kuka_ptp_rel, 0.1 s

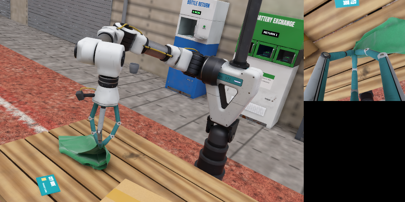R joints 115 33 -108 69 -73 88 -2, 666 -168 113, 0 0 -100, -82 -57 0, 2, tips 0 -6 200, 6 5 200, -7 5 200. Torso joints 257. Base. Camera 1228 371 589, -78 -52 -36, -60 78 17

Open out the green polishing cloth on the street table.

PTP_REL {A1 1.62, A2 0.86, A3 0.12, A4 -0.23, A5 0.53, A6 1.82, A7 -0.95}
GRIP(14.8)
SET_torso({t1 1.3})
